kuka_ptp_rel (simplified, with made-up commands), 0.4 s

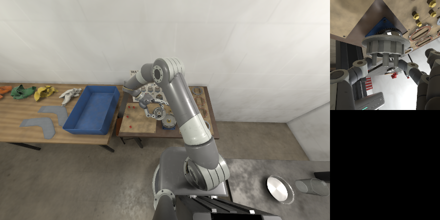R joints -25 54 23 87 -68 107 76, 459 223 150, -25 -65 -71, 70 -63 33, 54, tips 0 -40 175, 30 96 176, 0 38 178, -30 94 176. Torso joints 844. Camera 10 159 874, 55 1 -84, 3 -100 0

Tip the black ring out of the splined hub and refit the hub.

PTP_REL {A1 -4.52, A2 -1.16, A3 1.42, A4 2.66, A5 -3.67, A6 -8.74, A7 18.53}
GRIP(39.6)
SET_torso({t1 1.1})
